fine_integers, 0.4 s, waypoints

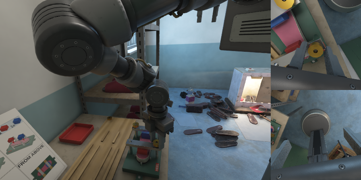R 377 -88 537, 0 0 -100, 0 -100 0, 110. L 180 387 102, 1 0 -100, -99 -11 -1, 36. Base. Camera -138 632 488, 82 -43 -38, -48 -87 -6
37671,-8820,53706,-31414,13,0,11000,18017,38672,10194,-23348,20963,-59,3633,0,0,0

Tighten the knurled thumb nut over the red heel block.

37702,-8829,53686,-31412,17,4,11000,18020,38688,10178,-30487,7454,-158,3632,-1,0,2
